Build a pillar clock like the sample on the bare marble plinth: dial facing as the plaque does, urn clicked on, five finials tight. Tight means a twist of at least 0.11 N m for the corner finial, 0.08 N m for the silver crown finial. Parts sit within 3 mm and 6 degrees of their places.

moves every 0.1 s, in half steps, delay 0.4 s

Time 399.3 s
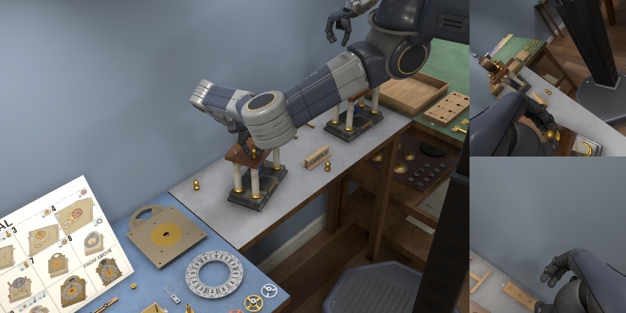C539 R575686629500600501432500574027t515525625i524568625m506568625r490540566l479539559e669621628 L498711518500600501406500465009t516466624i524443625m506441626r490457556l478458551e507635449

L500494497500502500500
hold
hold
L499494499500514500500
L499496499499530501500
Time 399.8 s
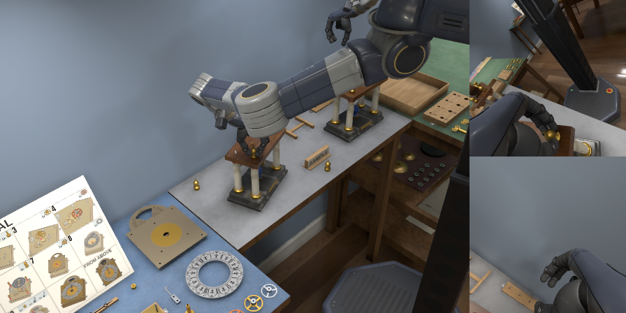C539 R574686630500600501432500574027t515525625i524568625m506568625r490540566l479539559e669621628 L498710518500600500401500488009t515466624i524443625m506441626r490457556l478458551e504634456

L499498499499544501500
L500496497500552500500e486486547
L500496497500554500500
L499496499499548501500
L500496497499528501500
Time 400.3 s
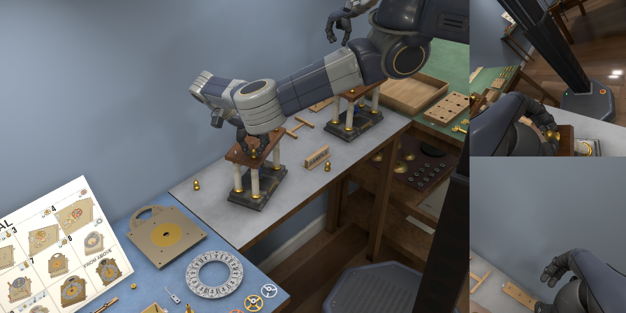C539 R575686629500600501432499574027t515525625i524568625m506568625r490540566l479539559e669621628 L498711518500600501400500503009t515466624i524443625m506441625r490457556l478458551e503634458

L500496497
hold
L500496497500502500500
hold
L500496497499506501500
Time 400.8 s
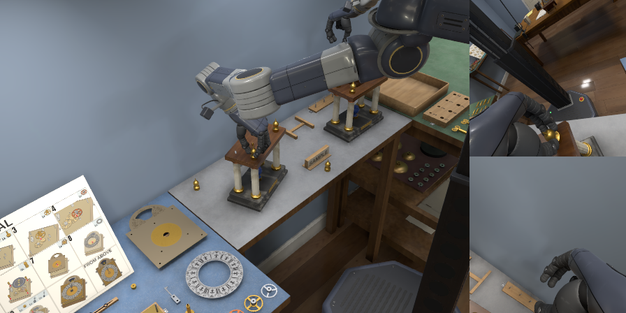C539 R575686630500600501432500574027t515525625i524568625m506568625r490540566l479539559e669621628 L498711518500600500408500539009t516466624i524443625m506441625r490457556l478458551e501632467

L499496499499526501500
L499496499500548500500e494486533
L499496499501556501500
L499496499500550503500
L499496499499530501500
Lt496481493i497514494
